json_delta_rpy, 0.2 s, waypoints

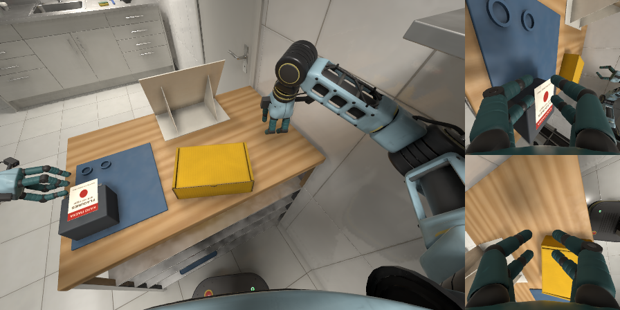R 541 -177 1091, 24 0 -97, -97 0 -24, 29, tips 19 -23 131, 19 23 131, -19 23 131, -19 -23 131. L 443 471 1005, 26 -77 -58, 20 -55 81, 25, tips 19 20 131, 19 -22 131, -19 -22 131, -19 22 131. Base. Head -6 52. Camera 129 -6 1481, 61 -7 -79, -11 -99 0

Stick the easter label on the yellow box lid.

{"right": {"position": {"x": -0.3, "y": -0.1, "z": 0.1}, "rotation": {"roll": 0.1, "pitch": 0.0, "yaw": 0.0}, "grip": 0.27, "thumb": {"thumb_x": 0.0, "thumb_y": 0.1, "thumb_z": 0.1}, "index": {"index_x": 0.0, "index_y": 0.6, "index_z": -0.1}, "middle": {"middle_x": 0.0, "middle_y": -0.2, "middle_z": 0.1}, "ring": {"ring_x": 0.0, "ring_y": 0.2, "ring_z": 0.1}}, "left": {"position": {"x": 5.2, "y": -16.7, "z": -16.2}, "rotation": {"roll": 0.2, "pitch": 0.0, "yaw": 0.1}, "grip": 0.15, "thumb": {"thumb_x": 0.0, "thumb_y": -6.0, "thumb_z": 0.0}, "index": {"index_x": 0.0, "index_y": 4.0, "index_z": 0.0}, "middle": {"middle_x": 0.0, "middle_y": 5.0, "middle_z": 0.0}, "ring": {"ring_x": 0.0, "ring_y": -5.0, "ring_z": 0.0}}, "base": {"forward": 0.0, "left": -0.1, "turn_left": 0.0}}
